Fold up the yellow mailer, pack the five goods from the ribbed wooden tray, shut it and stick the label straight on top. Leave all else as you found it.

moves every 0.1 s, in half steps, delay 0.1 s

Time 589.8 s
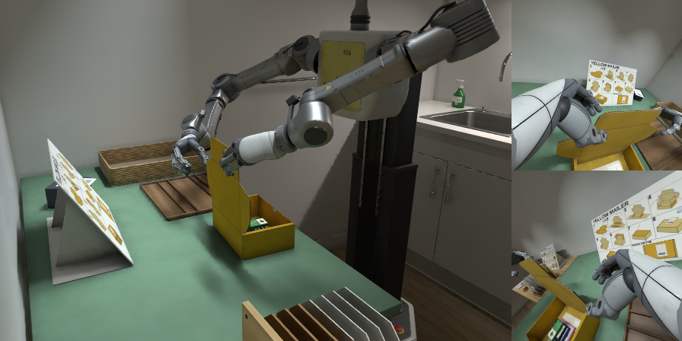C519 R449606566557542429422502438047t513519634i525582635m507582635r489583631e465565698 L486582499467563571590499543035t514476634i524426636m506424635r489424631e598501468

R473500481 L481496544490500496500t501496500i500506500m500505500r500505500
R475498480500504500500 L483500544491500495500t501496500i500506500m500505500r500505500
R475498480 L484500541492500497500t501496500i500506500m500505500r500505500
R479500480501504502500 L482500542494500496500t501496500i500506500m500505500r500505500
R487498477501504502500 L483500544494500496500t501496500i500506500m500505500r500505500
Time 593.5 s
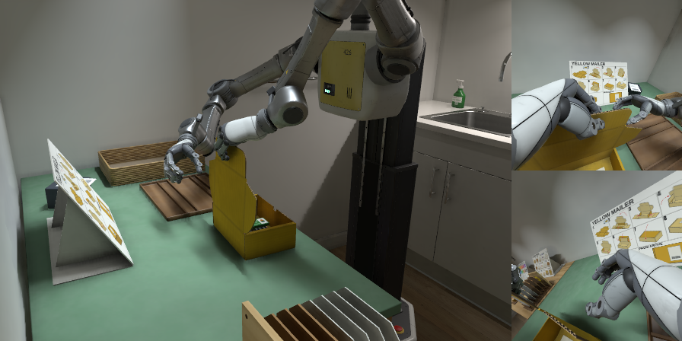C519 R447606549552542426417502444047t513519634i525582635m507582635r489583631e463570683 L476583527466574558590506544000t517458633i524446635m507445634r489446631e556473494

R518498508498500505500 Lt505462479
R536496515497498508500 Lt505462479
R548496517497498508500 Lt505462479
R549496515496498506500 Lt505462479
R551500509497498503500 Lt505462479
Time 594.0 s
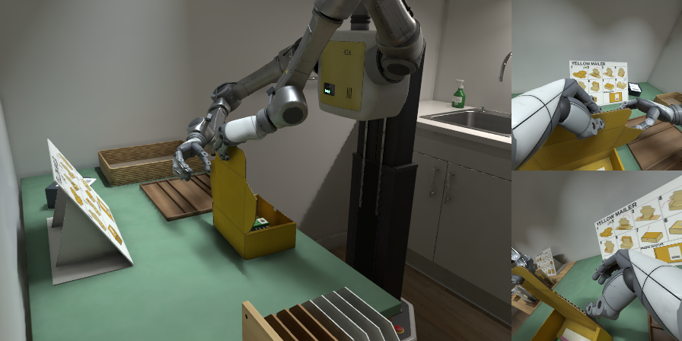C519 R454606552550543425418497443046t514520634i525582635m507582635r489583631e466573688 L476583527466574558590506544000t517458633i524446635m507445634r489446631e556473494

R552500501 Lt505462479
R552500490t499495500e510516494 Lt505462479
R549500478t499493501e506514483 Lt505462479
R543502468t499492501e501516471 Lt505462479
R537502459e499516461 Lt505462479
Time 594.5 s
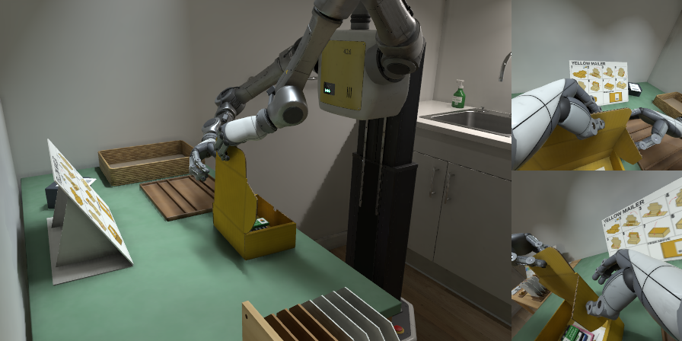C519 R467606550550543425418495443046t514520634i525582635m507582635r489583631e470579689 L476583527466574558590506544000t517458633i524445635m507446634r489446630e556473494

R522500469500500500500t499496500e499510470 Lt505463479
Re498504486 Lt505463479
Rt500500501 Lt505463479
R502498499t500501500 Lt505463479
Ri500499500m500499500r500499500 Lt505463479
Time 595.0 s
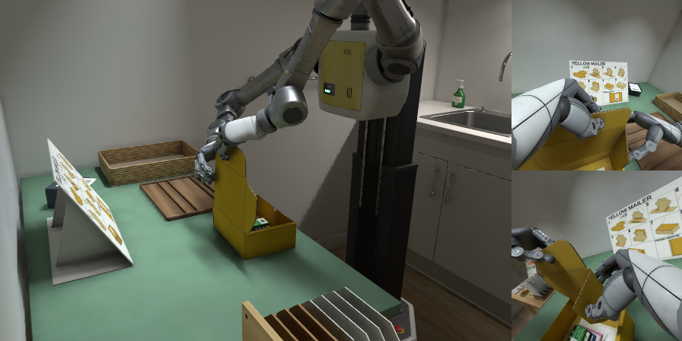C519 R471606545550543425418495443051t513515635i525582635m507582635r489583631e470581685 L476583527466574558590506544000t517458633i524445635m507445634r489446630e556473494

R504500494500504500500t501505500i500496500m500495500r500495500 Lt505463479
R507500491500508500500t501506500i500495500 Lt505463479
R510500487498508501500i500495500m500495500r500495500 Lt505463479
R508500484498506501500t500499500i500495500m500495500r500495500 Lt505463479
R506502483500506500500t500498500i500495500m500495500r500495500 Lt505463479
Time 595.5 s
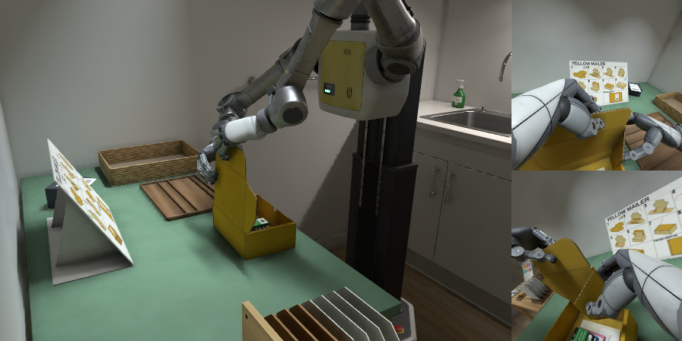C519 R472606543547543423416495446040t514520634i525576635m507576635r489577631e472584683 L476583527466574558590506544000t517458633i524445635m507445634r489446631e556473494

R505502485500508500500i500495500m500495500r500495500 Lt505463479
R503502486500508500500i500495500m500495500r500495500 Lt505463479
R501500487500506500500i500498500m500495500r500495500 Lt505463479
R501500487499506498500t501516498i499495499m500498499r500495500 Lt505463479
R500500489499508498500t503533492i498486495m499495497 Lt505463479
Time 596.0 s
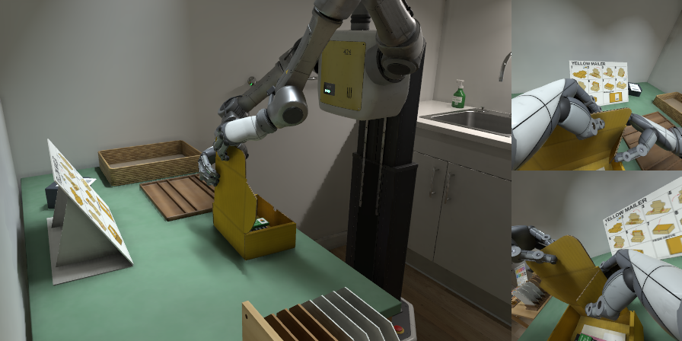C519 R472607539542543420413495451035t513518634i525570635m507569635r489569631e474587680 L476583527466574558590506544000t517458633i524445635m507445634r489446631e556473494

R499500492500508500500t505544484i498479491m499491495 Lt505463479
R500500494t502531487i498481491 Lt505463479
R500500496t499518492i498478491m500489497r500498500 Lt505463479
R500500496t499517493i498479492r500495500 Lt505463479
Rt499520492i500478491m500490497r500495500 Lt505463479
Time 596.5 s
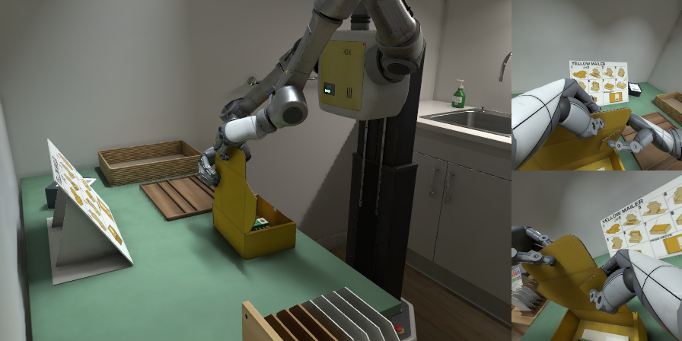C519 R472607538539542418411495455003t518542630i520561633m506562633r489565631e475590677 L476583527466574558590506544000t517458633i524445635m507445634r489446631e556473494

Rt499524490i499477490m500489496 Lt505463479
Rt499527488m499487495r500494500 Lt505463479
Rt499527488 Lt505463479
Rt499527488i495478489r500492497 Lt505463479
Rt499528487r500491496 Lt505463479
Rt498528487 Lt505463479
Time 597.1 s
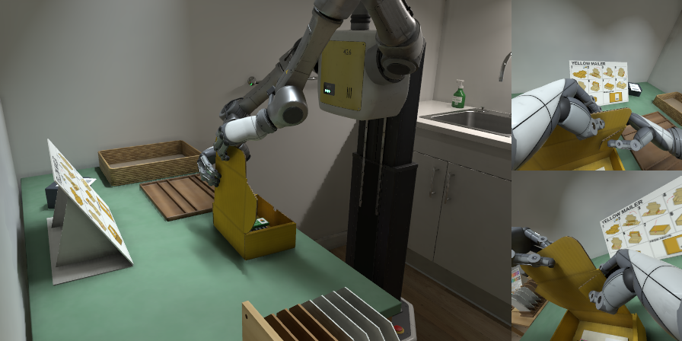C519 R471606538539542418411495455003t517540631i524558634m506559634r489560632e475590677 L476583527466574558590506544000t517458633i524445635m507445634r489446631e556473494

Rt498528487r500493497 Lt505463479
Rt498528487i497478489 Lt505463479
Rt497528487r500492497 Lt505463479
Rt497528488 Lt505463479
Rt496528488 Lt505463479
Rt496528488r501492496 Lt505463479
Rt495528487 Lt505463479
Rt495528487 Lt505463479
Rt495527488 Lt505463479
Rt494527488m500488494 Lt505463479
Rt494527488 Lt505463479
Rt493527488i497479489 Lt505463479
Rt493527487 Lt505463479
R502500499500500500500t493527487 Lt505463479
Rt493527488i496480490 Lt505463479
Rt493528488 Lt505463479
Rt493528488 Lt505463479
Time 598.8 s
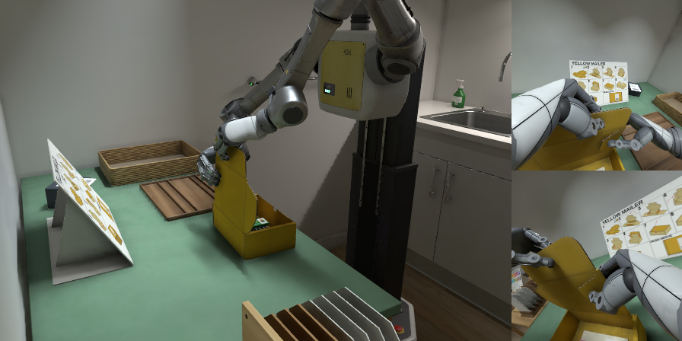C519 R471606538539542418411494455003t517539631i524558634m506558634r489559632e476590678 L476583527466574558590506544000t517458633i524445635m507445634r489446630e556473494

R500500500t493528487m499489493 Lt505463479
Rt493528487 Lt505463479
Rt493528487m500488493 Lt505463479
Rt493528487 Lt505463479
Rt493528487 Lt505463479
Rt496516494i498489495m499494496r500496498 Lt505463479
Rt500502500i500499500m499499500r500499500 Lt505463479
Rt500499500i500501500m499500500r500501500 Lt505463479
Rm499501500 Lt505463479
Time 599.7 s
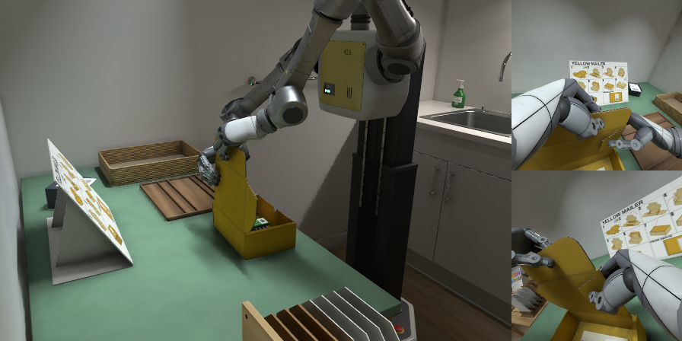C519 R471606538539542418411494455004t517538632i524558634m507559634r489559632e475590678 L476583527466574558590506544000t517458633i524445635m507445634r489446631e556473494

R502500499t500500499i500500499r500501499 Lt505463479
Rt500499500i500501500m500501500r500501500 Lt505463479
Rt499496500i500504500m500504500r500505500 Lt505463479
Rt498490501i500513500m500513500r500510500 Lt505463479
Rt497485502i500515501m500515501r500515500 Lt505463479
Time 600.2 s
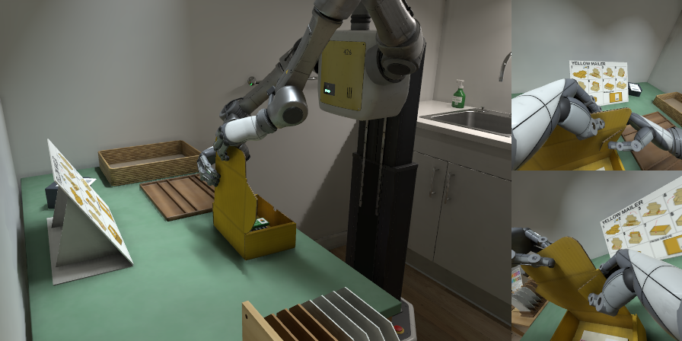C519 R471606538539542418411495455011t516535632i524561634m506562634r489562632e475590678 L476583527466574558590506544000t517458633i524445635m507445634r489446631e556473494

Rt497482502i500515501m500514501r500511500 Lt505463479
Rt497482501i500512501m500512501r500512500 Lt505463479
Rt497484499i500510500m500510500r499512500 Lt505463479
Rt498489499 Lt505463479
Rm500503500 Lt505463479
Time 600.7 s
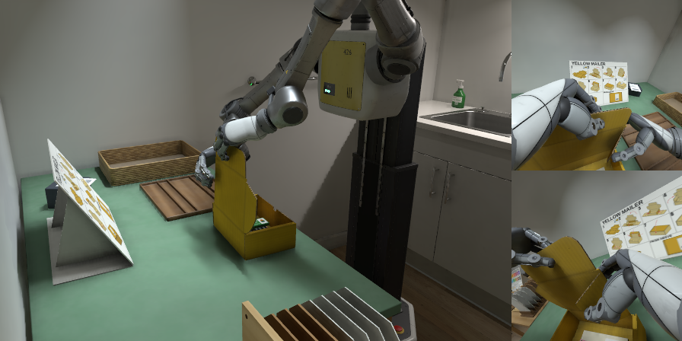C519 R471606538539542418411495455059t512508634i524583635m506584635r489583632e475590678 L476583527466574558590506544000t517458633i524445635m507445634r489446631e556473494

R502500499t500499500 Lt505463479
R505502496t500503500 Lt505463479
R507504495t501505500 Lt505463479
R504502499t501506500 Lt505463479
R501498502t501506500 Lt505463479
